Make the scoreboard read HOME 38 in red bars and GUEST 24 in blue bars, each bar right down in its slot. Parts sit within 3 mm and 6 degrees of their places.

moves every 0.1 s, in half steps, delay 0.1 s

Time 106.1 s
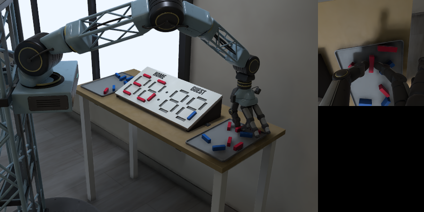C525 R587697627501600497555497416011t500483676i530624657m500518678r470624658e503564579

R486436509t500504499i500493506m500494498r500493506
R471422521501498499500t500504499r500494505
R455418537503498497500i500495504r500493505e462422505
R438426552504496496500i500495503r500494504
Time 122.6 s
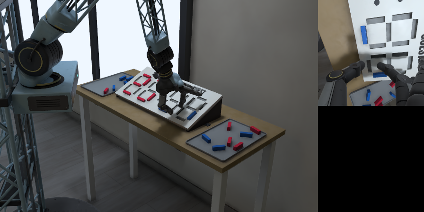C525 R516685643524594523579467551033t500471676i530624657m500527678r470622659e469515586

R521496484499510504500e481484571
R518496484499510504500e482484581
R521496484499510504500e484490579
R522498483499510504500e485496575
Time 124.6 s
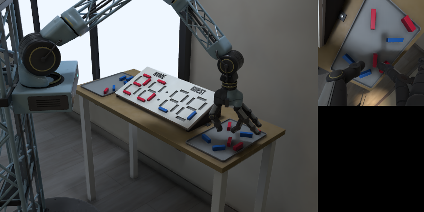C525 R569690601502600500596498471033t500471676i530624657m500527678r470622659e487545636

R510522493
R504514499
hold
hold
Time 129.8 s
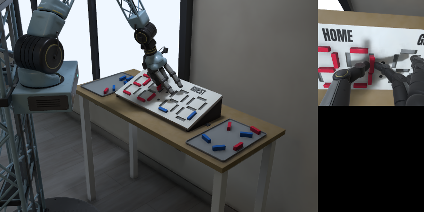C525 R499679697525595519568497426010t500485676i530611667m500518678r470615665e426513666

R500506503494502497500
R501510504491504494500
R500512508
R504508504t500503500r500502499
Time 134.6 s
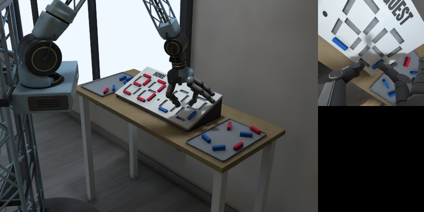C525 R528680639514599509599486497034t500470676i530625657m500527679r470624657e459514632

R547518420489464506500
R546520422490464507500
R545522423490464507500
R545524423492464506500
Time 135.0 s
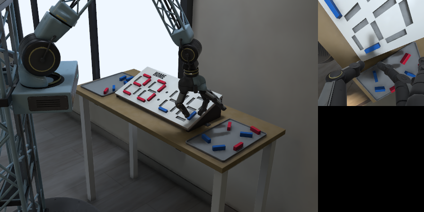C525 R537684623507600505597492524034t500470676i530625657m500527679r470624657e469520625

R543526427494470506500e548536471
R539528432496478504500e544536473
R529528450497488503500e535530478
R519524466
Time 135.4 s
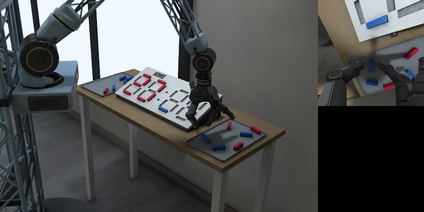C525 R544689610503600503591496542034t500470676i530625657m500527679r470624657e477525621

R511516483
R501512493499500499500
hold
R500500500
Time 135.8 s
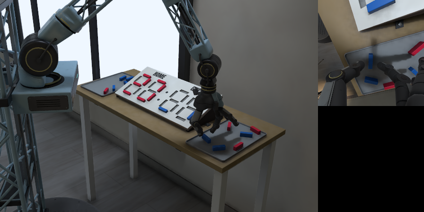C525 R547693606502600502590497544034t500470676i530625657m500527679r470624657e480529618

hold
hold
R500514500t500503500m500497500
R500526497t500506500m500494500
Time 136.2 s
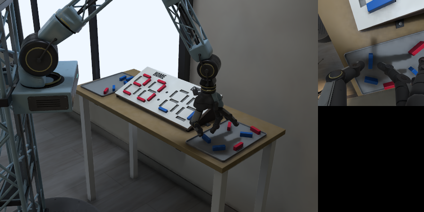C525 R547693605503600502590497544034t500470676i530625657m500527679r470624657e480529618

R501530496m500494500
R501520499t500506500m500494500
R500510500t500506500m500494500
R500504500t500506500m500494500
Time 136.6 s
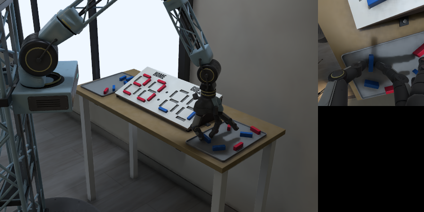C525 R547698605502600501590497544021t500477676i530625657m500521679r470624657e484532617

Rt500506500m500494500
Rt500506500m500493500
Rt500503500m500497500
R500498500t500503498i500498502m500494497r500498502
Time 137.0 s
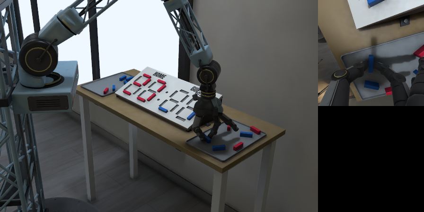C525 R547699605503600501590497544011t500482677i530625657m500516679r470624657e484532617

R499490501i500494505r500496504
R499480504i500493506r500495505
R494464514501500499500t500503499i500492506r500493506
R489452526503498497500i500493506r500493505
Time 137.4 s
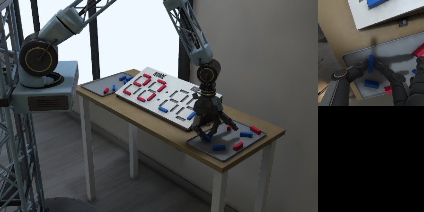C525 R547696606503600502590497544010t500482676i530619661m500515678r470621660e481530618

R479446547506492491500i500493505r500496503
R471448564508484483500r500496503
R464456577513482479500i500498501r500496503
R463462581513482479500i500499501
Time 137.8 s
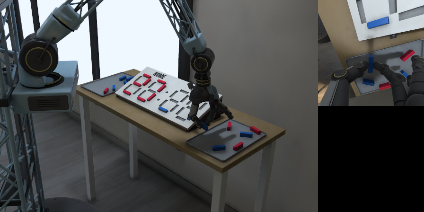C525 R543686616511599507586487550010t500481676i530611667m500515678r470615665e471518614

R464472585511482477500
R464478588511480477500
R464486588511480477500
R468494584511482477500
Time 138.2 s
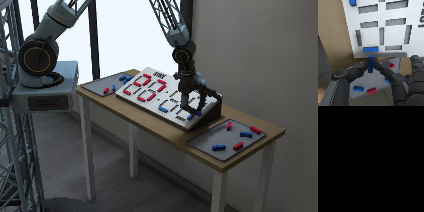C525 R536680634525595516575470559010t500481676i530611668m500515678r470612667e465512606

R477506575508488483500
R486512557504494490500
R496516535
R502514518
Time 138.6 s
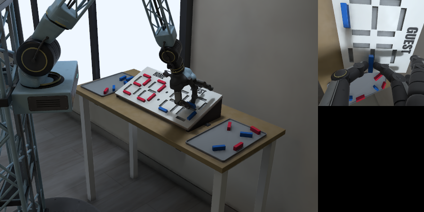C525 R531681648534592522567461563010t500481676i530611668m500515678r470611667e467514603

hold
hold
hold
hold
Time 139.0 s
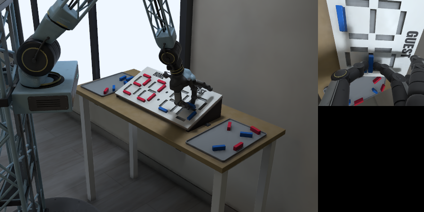C525 R532682649533592522567460563010t500481676i530611668m500515678r470611667e468515603

hold
R501506501
R503510503500500497500
R504512504
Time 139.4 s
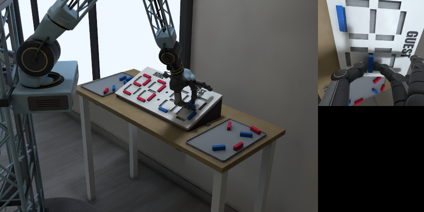C525 R532683649534592522567460563010t500481676i530611668m500515678r470611667e470516602

R503508503
R501506504
R500504503503498503500
R500506500507496507500
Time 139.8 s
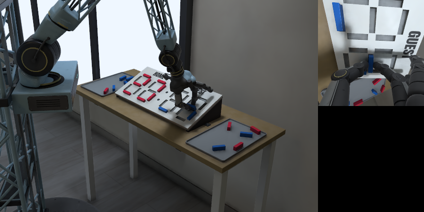C525 R533685650534591522567460563010t500481676i530611668m500515678r470611667e471517602

R503506497511494511500
R504504496
hold
R500502503
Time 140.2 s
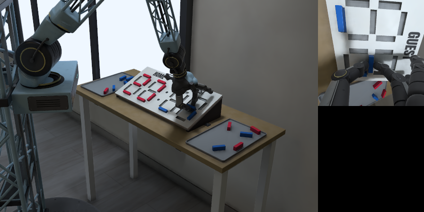C525 R533685649529592528567460563010t500482676i530611668m500515678r470611667e473519595

hold
Rt500502499m500496499r500499500
Rt500501500m500499500
R500500500t500499500m500501500r500501500
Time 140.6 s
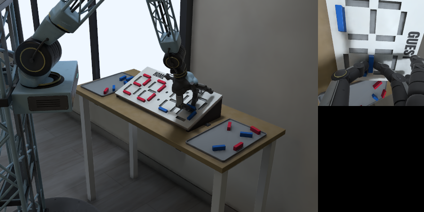C525 R533685650529592528567460563010t500482676i530611668m500515678r470611668e473519595

hold
Rt500498500m500501499
Rt500498500
Rt500496500m500503500r500501499
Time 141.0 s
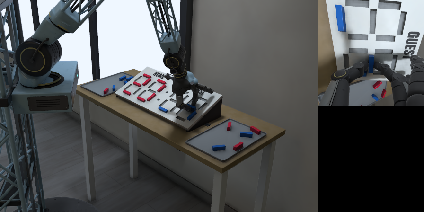C525 R533685650529592528567460563013t500481676i530611668m500517678r470612667e473519594

R499498501t500492500i500504497m500507500r500505496
R499494499t500487500i500509493m500509500r500509492
R499484496t500490500i500511492r500509492
R501476490t500496500i500509493r500508493
